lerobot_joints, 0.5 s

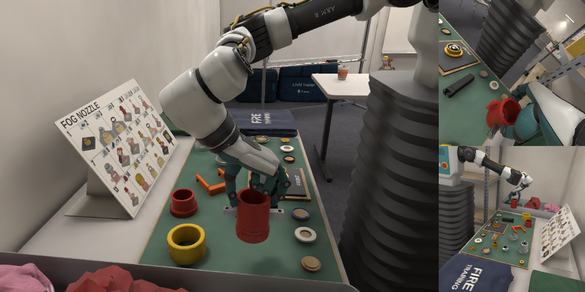R joints -2 71 91 106 -98 -103, 296 -475 176, 0 0 -100, -27 96 0, 54, tips 14 13 124, 24 81 125, 6 82 125, -10 43 56, -22 42 51. Torso joints 447. Base. Camera 753 -473 490, -90 -12 -42, -13 99 -2
{"j1.pos": -2.0, "j2.pos": 70.6, "j3.pos": 91.1, "j4.pos": 106.3, "j5.pos": -97.5, "j6.pos": -102.7, "grip.pos": 56, "thumb_x.pos": 14.3, "thumb_y.pos": 12.6, "thumb_z.pos": 124.4, "index_x.pos": 24.1, "index_y.pos": 81.0, "index_z.pos": 125.4, "middle_x.pos": 6.1, "middle_y.pos": 82.1, "middle_z.pos": 125.2, "ring_x.pos": -10.5, "ring_y.pos": 42.6, "ring_z.pos": 55.8, "little_x.pos": -21.9, "little_y.pos": 41.5, "little_z.pos": 51.0, "t1.pos": 446.9, "forward.pos": 0.0, "left.pos": 0.0, "turn_left.pos": 0.0}

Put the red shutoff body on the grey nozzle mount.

{"j1.pos": -2.8, "j2.pos": 71.4, "j3.pos": 91.5, "j4.pos": 107.1, "j5.pos": -96.7, "j6.pos": -102.8, "grip.pos": 41, "thumb_x.pos": 15.8, "thumb_y.pos": 34.0, "thumb_z.pos": 121.4, "index_x.pos": 22.9, "index_y.pos": 70.7, "index_z.pos": 124.4, "middle_x.pos": 6.1, "middle_y.pos": 70.6, "middle_z.pos": 123.2, "ring_x.pos": -10.7, "ring_y.pos": 42.6, "ring_z.pos": 55.7, "little_x.pos": -21.2, "little_y.pos": 40.6, "little_z.pos": 51.8, "t1.pos": 447.0, "forward.pos": -6.9, "left.pos": 3.0, "turn_left.pos": -1.6}
